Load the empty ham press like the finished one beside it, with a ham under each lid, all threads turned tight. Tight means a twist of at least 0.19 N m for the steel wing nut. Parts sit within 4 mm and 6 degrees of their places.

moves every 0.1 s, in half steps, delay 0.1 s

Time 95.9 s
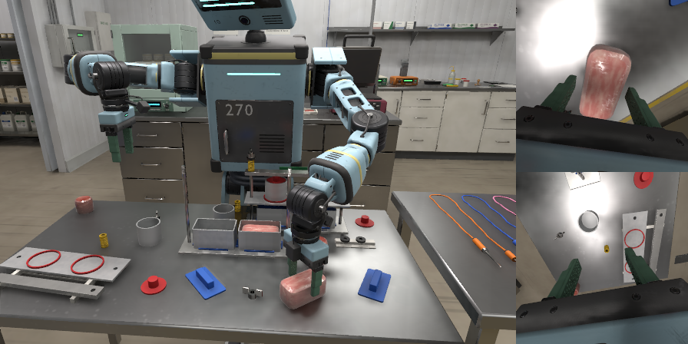C521 R403573475500600500494500400070e354519534 L526639423501600501553500415078e572556478

L500500500500500500497
hold
L500500500500500500497
L500500500500500500497
hold
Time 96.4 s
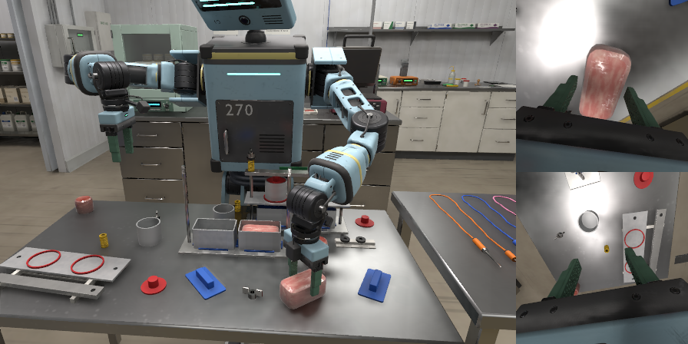C521 R403573475500600500494500400070e354519534 L526639423501600501553500415072e572556478

L500500500500500500497
hold
L500500500500500500497
hold
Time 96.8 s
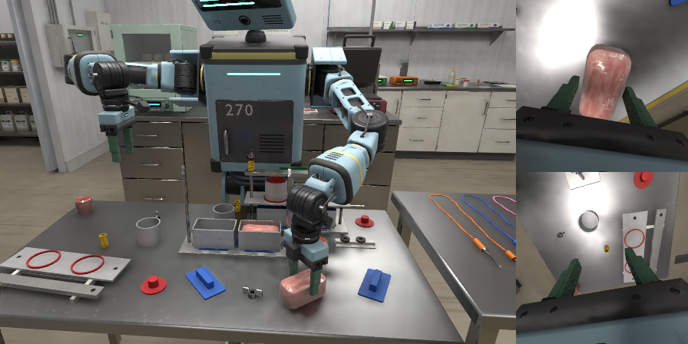C521 R403573475500600500494500400070e354519534 L526639423501600501553500415069e572556478

L500500500500500500497
hold
L500500500500500500497
hold
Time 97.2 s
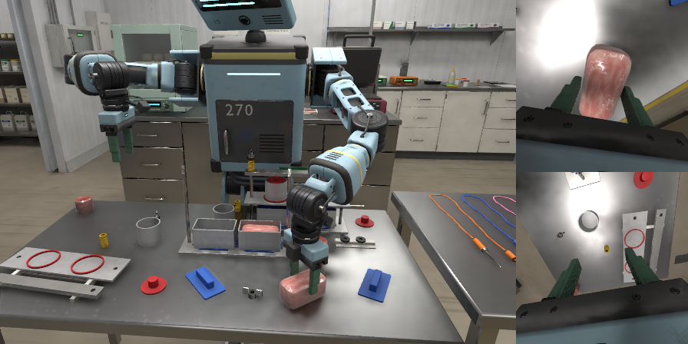C521 R403573475500600500494500400070e354519534 L526639423501600501553500415063e572556478

L500500500500500500497
hold
L500500500500500500497
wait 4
L498476502
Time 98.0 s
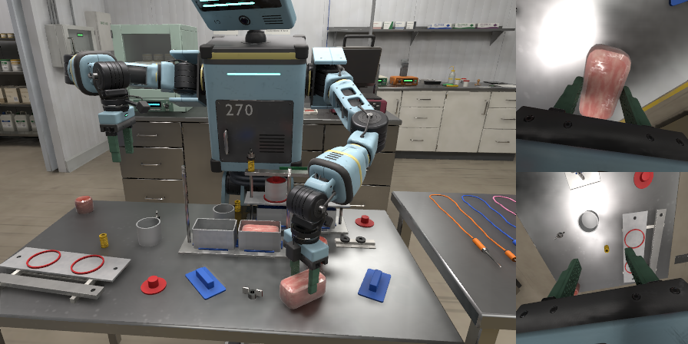C521 R403573475500600500494500400070e354519534 L526639423501600500553500415057e572556478

L497452505
L489436506500502500500
L478440519500506500500e513464493
L462446533500512500500
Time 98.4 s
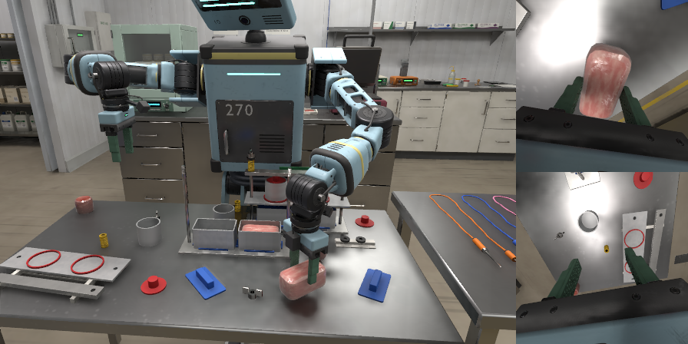C521 R403573475500600500494500400070e354519534 L525631424501600501553500415058e575552477

L447454546500516500500
L431460560502520500500
L422458566502522500500
L419460569500524500500e469482490
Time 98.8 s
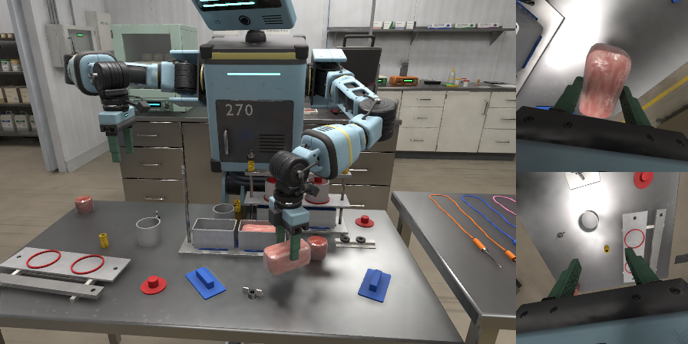C521 R403573475500600500494500400070e354519534 L512619435501600501541500409057e573546475

L419464569500524500497e463482490
L419468571500524500500e455486491
L418474573502524502500e449490493
L418476573500522502500
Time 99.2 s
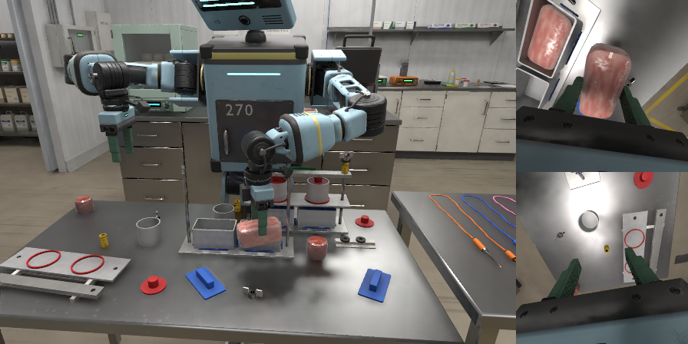C521 R403573475500600500494500400070e354519534 L496613448501600500526500403057e567543474

L420486575500522500500
L422496572500522500500
L423506570502522500500
L434514564502518500500
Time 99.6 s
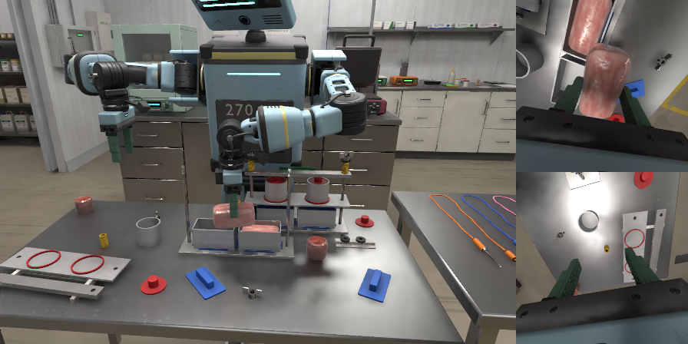C521 R403573475500600500494500400070e354519534 L478610464501600500509500400057e553543473

L446516553500516502500
L461518537500512502500e460508507
L473514526500508500500
L487506513
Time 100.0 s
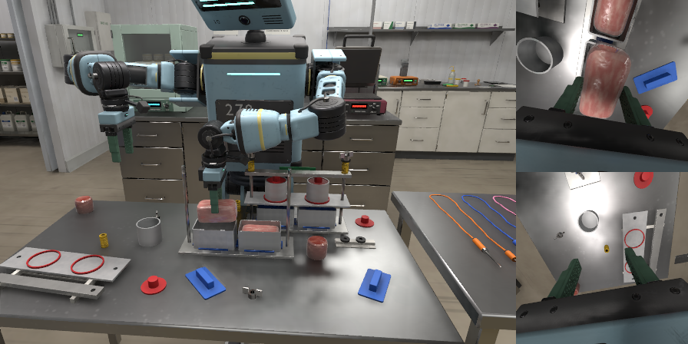C521 R403573475500600500494500400070e354519534 L466613476500600501496501400057e542546475

hold
hold
hold
L498508500
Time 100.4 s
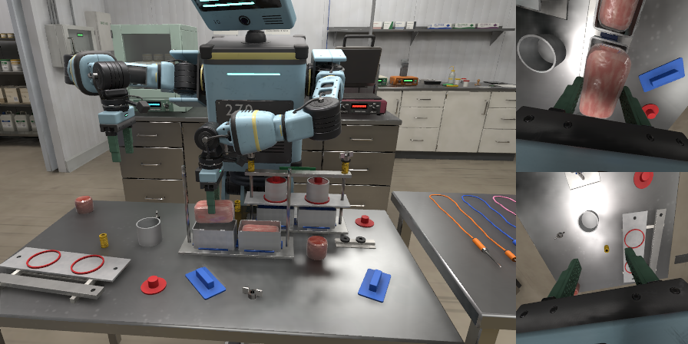C521 R403573475500600500494500400070e354519534 L464614478501600501495501400057e540546475

L496520501500500502500
L498530500
L500536500
L502536500
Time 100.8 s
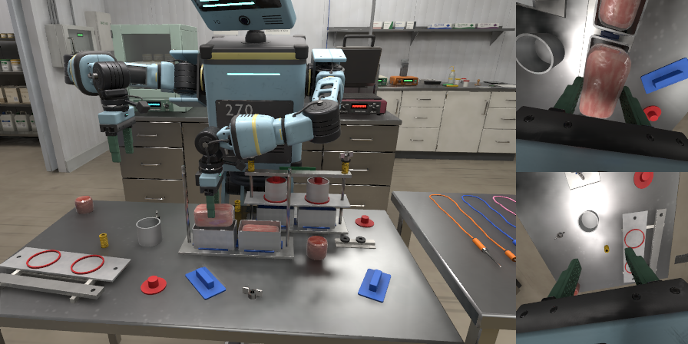C521 R403573475500600500494500400070e354519534 L464620478500600501495501400057e539550476

L502534500
L502526500
L500516502
L500508500
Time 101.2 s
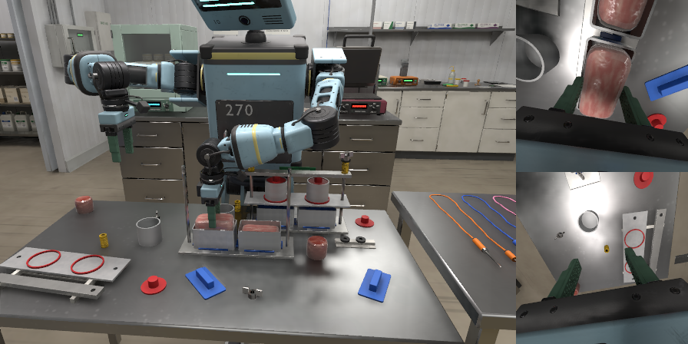C521 R403573475500600500494500400070e354520534 L464626478500600501495501400057e539553477

L500502500
hold
hold
L500498500500500500512
hold
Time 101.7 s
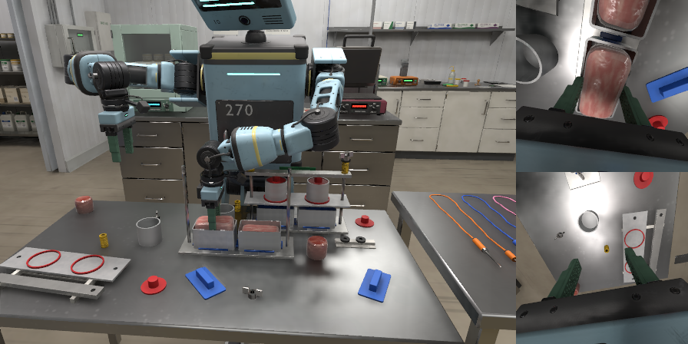C521 R403573475500600500494500400070e354519534 L464628478500600501495501400057e539554478

hold
hold
hold
hold
L500488500
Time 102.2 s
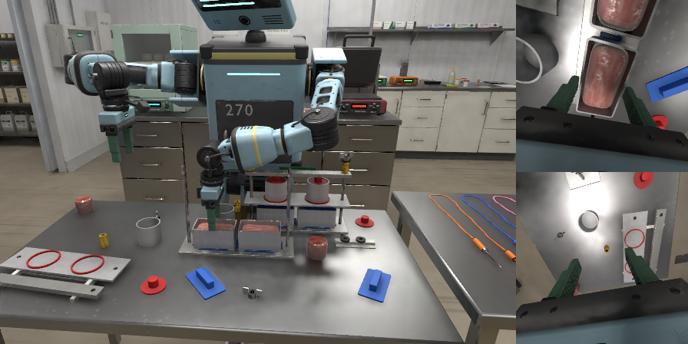C521 R403573475500600500494500400070e354519534 L464628478500600501495501400069e539554478

L502476498
L507474492500498500500
L515480486500496500497
L537482463500492500500e536480488
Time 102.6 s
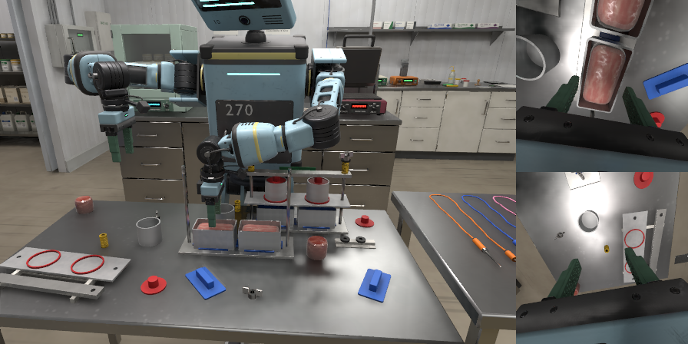C521 R403573475500600500494500400070e354519534 L465624477500600501496501400069e540552477

L559484442500488500497
L574484428500486500500
L582486427502484500497
L587492430500482500500
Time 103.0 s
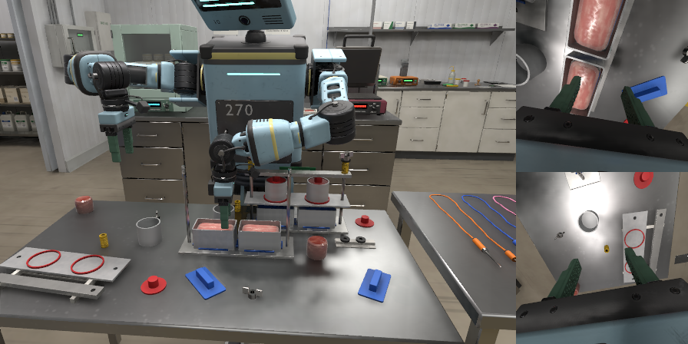C521 R403573475500600500494500400070e354519534 L476620466500600501504501400064e551548474

L593500437500480500497
L599508446500476500500e577492506
L600512453500472500497e576492510
L604514459500470498500
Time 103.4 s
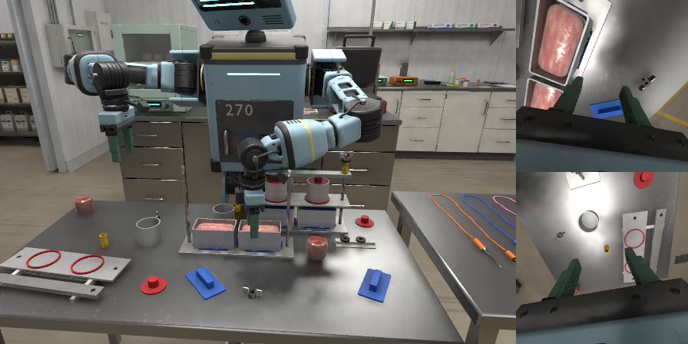C521 R403573475500600500494500400070e354519534 L497620452499600501519501402058e568547474

L607518466500468498497
L607520473500466500500
L607520475500464500497
L607520476500464500500e568498528
